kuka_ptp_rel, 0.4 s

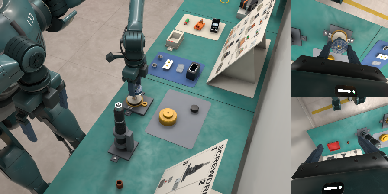R joints 115 45 -87 124 -63 97 -98, 323 -142 1088, 0 0 -100, 0 100 0, 110. L joints 107 57 -122 125 -92 71 -108, 361 231 887, 0 0 -100, -11 99 0, 49. Torso joints 376. Base. Camera 758 -466 1692, -31 61 -73, 89 46 1

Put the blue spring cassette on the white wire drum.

L: PTP_REL {A1 -0.36, A2 -0.11, A3 -0.19, A4 0.45, A5 -0.73, A6 -0.29, A7 0.10}
L: GRIP(39.7)
